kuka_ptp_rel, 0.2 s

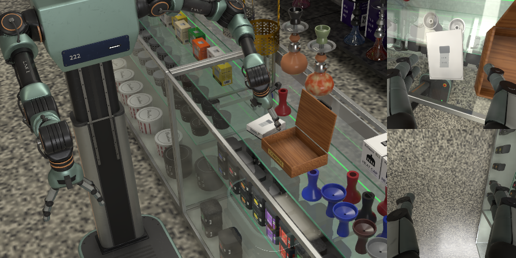R joints 58 0 58 0 -116 -90, 657 -237 1190, 0 0 -100, 0 100 0, 126, tips 0 -75 146, 12 74 147, -12 74 147. L joints -24 66 104 -131 89 22, 289 553 1000, -23 28 -93, 97 14 -19, 114, tips 0 67 146, 12 -64 147, -12 -65 146. Torso joints 912. Camera 1886 -327 2253, -77 28 -58, 39 92 -7

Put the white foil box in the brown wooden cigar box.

R: PTP_REL {A1 -0.02, A2 -0.03, A3 0.05, A4 -0.02, A5 -0.02, A6 0.01}
L: PTP_REL {A1 -4.44, A2 0.90, A3 1.07, A4 -1.59, A5 -4.61, A6 4.32}
L: GRIP(113.7)
L: SET_thumb({thumb_x 0.0, thumb_y -1.2, thumb_z 0.0})
